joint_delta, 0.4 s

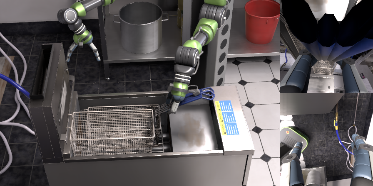R joints 6 22 66 26 -111 39, 581 -222 350, 15 1 -99, 73 -68 11, 126, tips 0 -75 146, 12 74 147, -12 74 147. L joints 20 20 81 -3 -59 -148, 655 394 437, 21 -23 -95, 71 71 -2, 0, tips 0 4 144, 12 -3 146, -12 -5 146. Torso joints 816. Camera 1653 1242 1692, -53 -53 -66, -69 73 -4

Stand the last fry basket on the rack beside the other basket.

R499496508500498501500 L513524535529402512500t500482489i500515493m500515492
